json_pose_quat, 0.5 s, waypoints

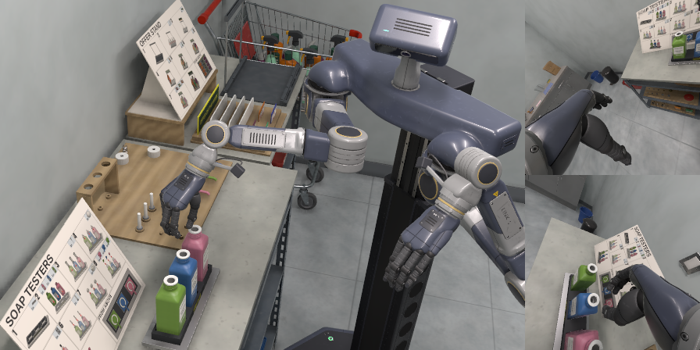R 582 -127 252, 3 1 -100, 98 18 3, 29, tips 15 25 124, 23 69 125, 7 69 126, -10 41 65, -21 38 59. L 348 352 380, 0 0 -100, -100 0 0, 96, tips 15 12 123, 21 -106 124, 4 -106 125, -13 -107 122, -28 -104 102. Base. Camera 1238 943 1286, -52 -63 -57, -80 60 6
{"right": {"position": [0.582, -0.127, 0.252], "rotation": [0.009, 0.639, 0.769, 0.011], "gripper": 0.029, "thumb": [0.015, 0.025, 0.124], "index": [0.023, 0.069, 0.125], "middle": [0.007, 0.069, 0.126], "ring": [-0.010, 0.041, 0.065], "little": [-0.021, 0.038, 0.059]}, "left": {"position": [0.348, 0.352, 0.380], "rotation": [0.002, 0.707, -0.707, 0.000], "gripper": 0.096, "thumb": [0.015, 0.012, 0.123], "index": [0.021, -0.106, 0.124], "middle": [0.004, -0.106, 0.125], "ring": [-0.013, -0.107, 0.122], "little": [-0.028, -0.104, 0.102]}, "base": [0.000, 0.000, 0.000]}

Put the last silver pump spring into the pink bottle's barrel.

{"right": {"position": [0.500, -0.288, 0.224], "rotation": [0.007, 0.744, 0.668, 0.006], "ring": [-0.010, 0.040, 0.066], "little": [-0.021, 0.039, 0.060]}, "left": {"position": [0.349, 0.351, 0.380]}}
